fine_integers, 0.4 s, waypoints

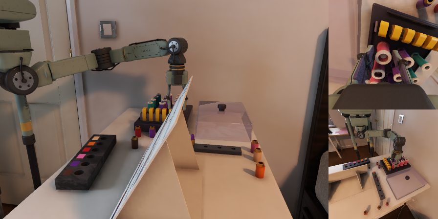R 790 219 94, 0 0 -100, -97 -24 0, 48. Base. Camera 925 -797 377, -18 94 -28, 98 18 -1
78975,21855,9416,24658,-19385,-5,4763,0,0,0

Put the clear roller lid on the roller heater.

78984,21851,10568,24663,-19379,6,4788,23,-6,0
